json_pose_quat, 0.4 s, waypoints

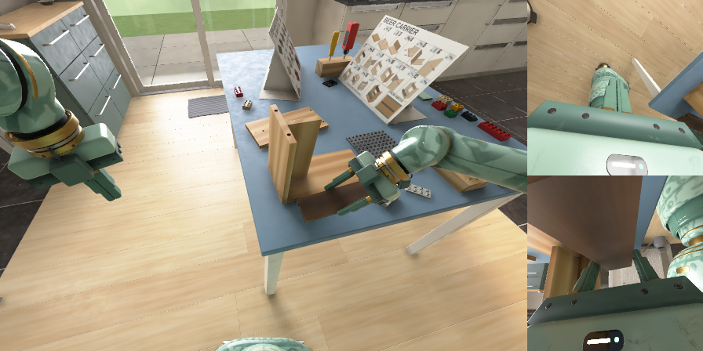R 459 -180 69, -9 67 -74, -95 -29 -14, 59. L 401 280 181, 0 -1 -100, 51 -86 1, 0. Base. Head 0 50. Camera 190 0 481, 64 0 -77, 0 -100 0
{"right": {"position": [0.459, -0.180, 0.069], "rotation": [0.263, -0.765, 0.534, 0.246], "gripper": 0.059}, "left": {"position": [0.401, 0.280, 0.181], "rotation": [0.003, 0.964, 0.264, 0.000], "gripper": 0.000}, "base": [0.000, 0.000, 0.000], "head": [-0.001, 0.874]}

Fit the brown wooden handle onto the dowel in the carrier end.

{"right": {"position": [0.489, -0.203, 0.094], "rotation": [0.308, -0.854, 0.410, 0.091], "gripper": 0.049}, "left": {"gripper": 0.005}}
